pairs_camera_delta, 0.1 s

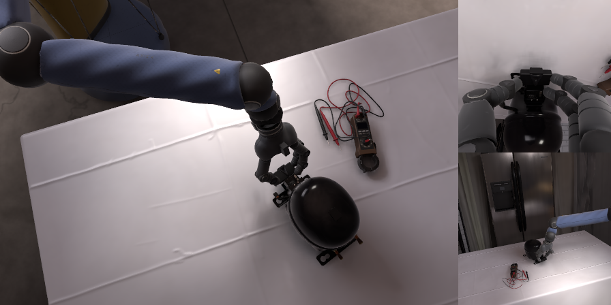R 153 53 1035, 30 61 73, 81 -56 13, 47, tips 0 -35 176, 15 39 178, -15 28 177. Camera 1827, 0 -31 -95

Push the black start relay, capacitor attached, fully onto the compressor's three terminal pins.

position x=+0 y=+0 z=-1 rotation rx=+0.3 ry=-0.1 rz=-0.1 grip=+1 thumb thumb_x=+0 thumb_y=-2 thumb_z=+0 index index_x=+0 index_y=+2 index_z=+0 middle middle_x=+0 middle_y=+2 middle_z=+0
